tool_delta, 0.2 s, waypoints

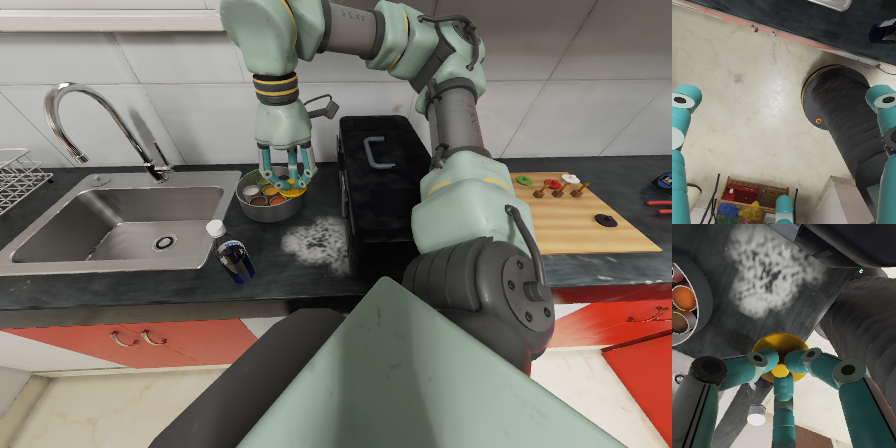R -82 269 350, 0 100 0, 5 0 -100, 9, tips 0 -14 145, 8 5 144, -12 6 145. L -496 110 110, 0 100 0, 67 0 74, 142, tips 0 82 147, 71 -41 147, -71 -41 147. Base. Head -48 48. Camera 544, 0 75 67, 100 0 0

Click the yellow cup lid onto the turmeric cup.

R501500500500500500491t500517490i484491489m519482485 L499501499500500500500 B535531500
